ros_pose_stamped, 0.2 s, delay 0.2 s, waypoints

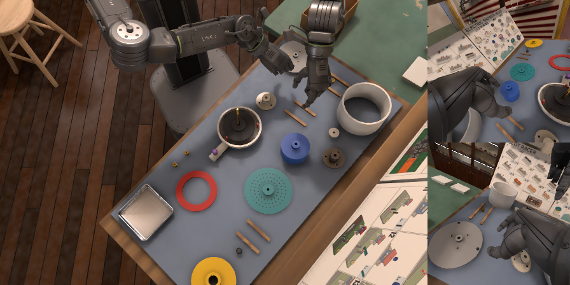R 469 171 943, -13 35 -93, 95 32 -1, 24, tips 12 14 104, 12 65 105, 6 36 63, -8 34 55, -18 33 50. L 624 123 1038, -9 -36 -93, -99 17 3, 32, tips 13 -9 104, 12 -71 105, 5 -36 62, -8 -34 55, -18 -33 50. Base. Camera 983 -206 1904, -37 8 -92, 45 89 -11
right_pose: {position: {x: 0.4692, y: 0.1712, z: 0.9432}, orientation: {x: -0.571, y: -0.799, z: -0.106, w: 0.154}}
right_gripper: {position: 0.0239}
right_thumb: {thumb_x: 0.0124, thumb_y: 0.0140, thumb_z: 0.1042}
right_index: {index_x: 0.0124, index_y: 0.0647, index_z: 0.1053}
right_middle: {middle_x: 0.0056, middle_y: 0.0363, middle_z: 0.0626}
right_ring: {ring_x: -0.0083, ring_y: 0.0336, ring_z: 0.0552}
right_little: {little_x: -0.0176, little_y: 0.0325, little_z: 0.0498}
left_pose: {position: {x: 0.6240, y: 0.1225, z: 1.0378}, orientation: {x: 0.635, y: -0.750, z: 0.111, w: 0.151}}
left_gripper: {position: 0.0324}
left_thumb: {thumb_x: 0.0129, thumb_y: -0.0085, thumb_z: 0.1045}
left_index: {index_x: 0.0124, index_y: -0.0705, index_z: 0.1053}
left_middle: {middle_x: 0.0053, middle_y: -0.0364, middle_z: 0.0622}
left_ring: {ring_x: -0.0083, ring_y: -0.0339, ring_z: 0.0554}
left_little: {little_x: -0.0178, little_y: -0.0327, little_z: 0.0499}
base: {forward: 0.0000, left: 0.0000, turn_left: 0.000}

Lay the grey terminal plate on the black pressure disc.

right_pose: {position: {x: 0.4337, y: 0.2398, z: 0.9143}, orientation: {x: -0.516, y: -0.835, z: -0.098, w: 0.162}}
right_gripper: {position: 0.0241}
right_thumb: {thumb_x: 0.0123, thumb_y: 0.0133, thumb_z: 0.1041}
right_index: {index_x: 0.0124, index_y: 0.0648, index_z: 0.1053}
right_middle: {middle_x: 0.0056, middle_y: 0.0364, middle_z: 0.0627}
right_ring: {ring_x: -0.0084, ring_y: 0.0338, ring_z: 0.0545}
right_little: {little_x: -0.0182, little_y: 0.0331, little_z: 0.0492}
left_pose: {position: {x: 0.6243, y: 0.1221, z: 1.0381}, orientation: {x: 0.635, y: -0.750, z: 0.111, w: 0.151}}
left_gripper: {position: 0.0326}
left_thumb: {thumb_x: 0.0133, thumb_y: -0.0085, thumb_z: 0.1045}
left_index: {index_x: 0.0124, index_y: -0.0704, index_z: 0.1053}
left_middle: {middle_x: 0.0053, middle_y: -0.0364, middle_z: 0.0616}
left_ring: {ring_x: -0.0083, ring_y: -0.0339, ring_z: 0.0552}
left_little: {little_x: -0.0180, little_y: -0.0331, little_z: 0.0495}
base: {forward: -0.0003, left: 0.0002, turn_left: 0.000}
